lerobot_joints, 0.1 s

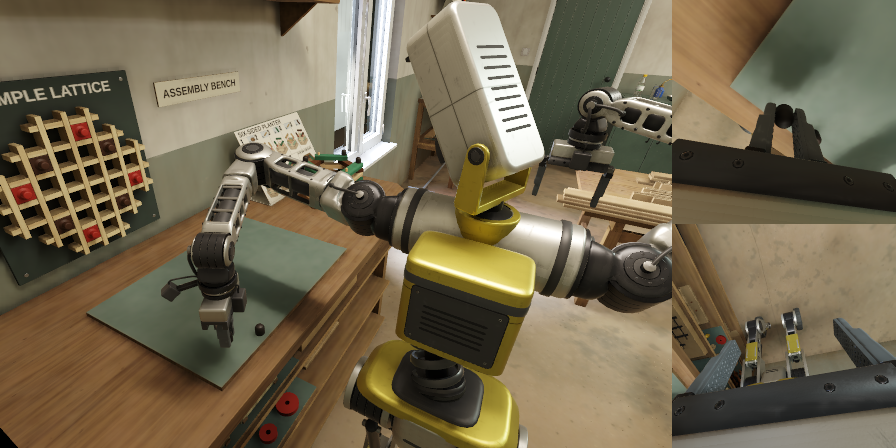R joints 129 39 -99 104 -57 97 -115, 377 -142 295, 0 0 -100, 0 -100 0, 110. L joints 128 80 62 126 91 79 -88, -189 405 69, 0 0 -100, 86 50 0, 21. Torso joints 402. Base. Camera -553 -20 632, 78 40 -49, 47 -88 3
{"right_j1.pos": 128.6, "right_j2.pos": 38.6, "right_j3.pos": -99.4, "right_j4.pos": 104.2, "right_j5.pos": -57.3, "right_j6.pos": 97.4, "right_j7.pos": -114.8, "right_grip.pos": 100, "left_j1.pos": 128.4, "left_j2.pos": 80.2, "left_j3.pos": 61.5, "left_j4.pos": 126.0, "left_j5.pos": 90.7, "left_j6.pos": 78.9, "left_j7.pos": -87.6, "left_grip.pos": 19, "t1.pos": 402.3, "forward.pos": 0.0, "left.pos": 0.0, "turn_left.pos": 0.0}

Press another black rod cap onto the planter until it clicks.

{"right_j1.pos": 128.6, "right_j2.pos": 38.6, "right_j3.pos": -99.4, "right_j4.pos": 104.2, "right_j5.pos": -57.3, "right_j6.pos": 97.4, "right_j7.pos": -114.8, "right_grip.pos": 100, "left_j1.pos": 126.3, "left_j2.pos": 67.0, "left_j3.pos": 63.4, "left_j4.pos": 129.8, "left_j5.pos": 84.0, "left_j6.pos": 76.4, "left_j7.pos": -77.1, "left_grip.pos": 11, "t1.pos": 402.2, "forward.pos": 0.3, "left.pos": 0.0, "turn_left.pos": 0.0}
